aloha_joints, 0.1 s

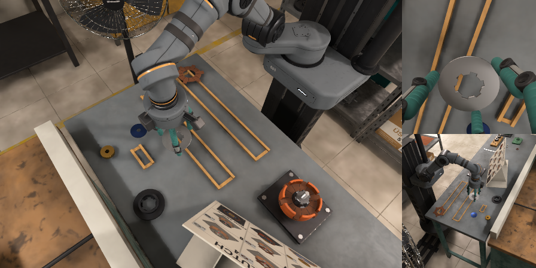R joints 36 -47 38 77 -24 85 14, 578 -10 75, -12 -1 -99, 46 89 -6, 86. Torso joints 706. Base. Camera 787 338 752, -34 -39 -85, -79 62 3
[0.622, -0.819, 0.672, 1.342, -0.414, 1.477, 0.243, 0.67, 0.706, 0.000, 0.000, 0.000]

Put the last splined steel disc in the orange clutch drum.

[0.670, -0.926, 0.521, 1.450, -0.390, 1.383, 0.341, 0.59, 0.706, 0.000, 0.000, 0.000]
